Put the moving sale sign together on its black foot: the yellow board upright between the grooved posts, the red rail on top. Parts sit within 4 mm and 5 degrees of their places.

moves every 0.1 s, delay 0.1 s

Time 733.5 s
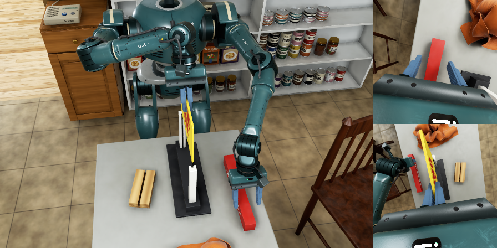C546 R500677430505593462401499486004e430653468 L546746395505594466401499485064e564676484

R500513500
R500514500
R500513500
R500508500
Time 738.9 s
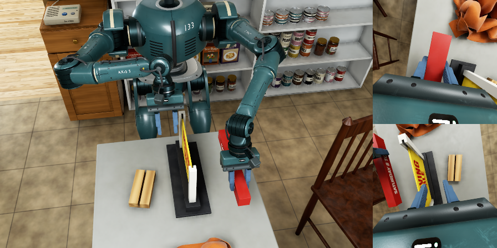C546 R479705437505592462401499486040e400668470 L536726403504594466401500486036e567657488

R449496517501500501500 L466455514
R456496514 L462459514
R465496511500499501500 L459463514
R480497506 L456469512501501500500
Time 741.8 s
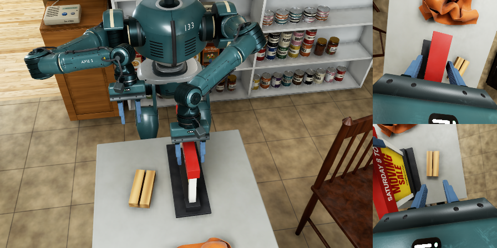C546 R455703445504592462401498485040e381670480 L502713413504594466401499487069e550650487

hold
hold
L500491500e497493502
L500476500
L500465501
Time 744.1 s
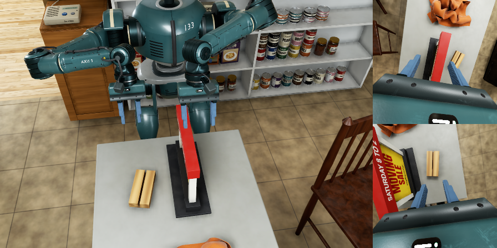C546 R455702444504592462401498485040e381670480 L508684424504594466401500487070e558634497

done
